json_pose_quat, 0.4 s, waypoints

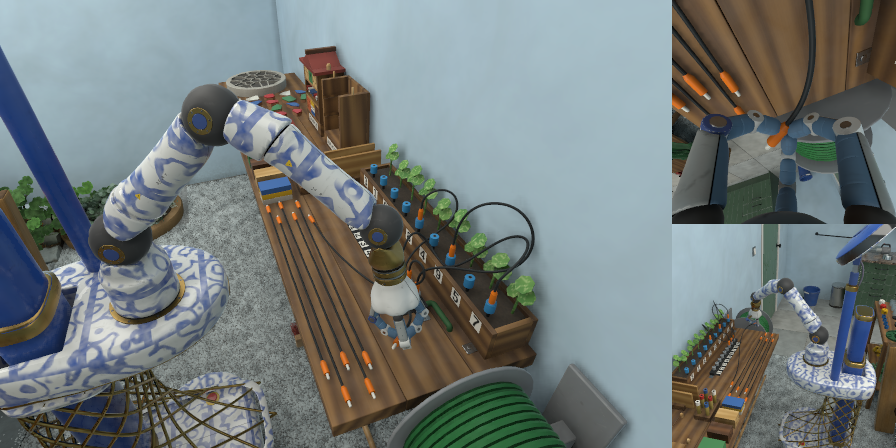R 537 -302 94, 12 -24 -96, 63 -73 26, 6, tips 0 -13 131, 7 8 131, -4 9 130. Base. Camera 279 -726 750, 24 76 -61, 95 -32 -3
{"arm": {"position": [0.537, -0.302, 0.094], "rotation": [0.134, 0.930, 0.343, 0.013], "gripper": 0.006, "thumb": [0.000, -0.013, 0.131], "index": [0.007, 0.008, 0.131], "middle": [-0.004, 0.009, 0.130]}, "base": [0.000, 0.000, 0.000]}

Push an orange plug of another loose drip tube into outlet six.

{"arm": {"position": [0.554, -0.281, 0.112], "rotation": [0.167, 0.959, 0.168, 0.158], "thumb": [0.000, 0.005, 0.119], "index": [-0.011, -0.007, 0.112], "middle": [0.012, -0.007, 0.111]}}
